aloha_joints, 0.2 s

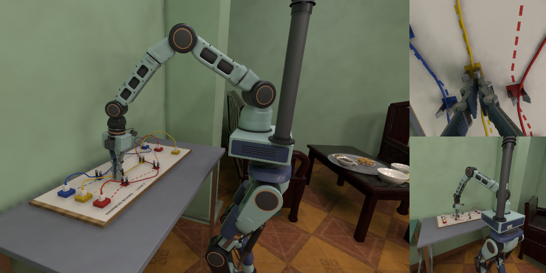R joints -34 54 -10 88 10 33 109, 547 257 37, 10 0 -100, -99 -3 -10, 4. Torso joints 392. Base. Camera -54 883 456, 31 -90 -29, -94 -34 4
[-0.602, 0.950, -0.175, 1.539, 0.178, 0.580, 1.903, 0.03, 0.392, 0.000, 0.000, 0.000]

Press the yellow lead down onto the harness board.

[-0.600, 0.951, -0.174, 1.540, 0.177, 0.579, 1.902, 0.16, 0.392, 0.000, 0.000, 0.000]
